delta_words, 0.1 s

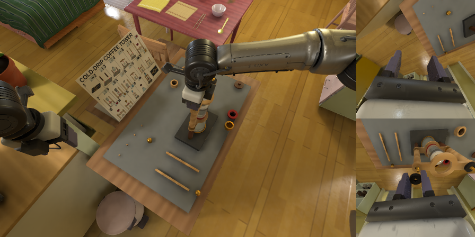R 53 472 297, 0 100 1, 38 -1 93, 25. L -301 421 143, 0 100 0, 96 0 28, 61. Base. Head -15 63. Camera 837, 0 89 45, 100 0 0

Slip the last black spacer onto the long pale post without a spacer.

R right 5 down 12 away 4 close 5 L right 0 E501500
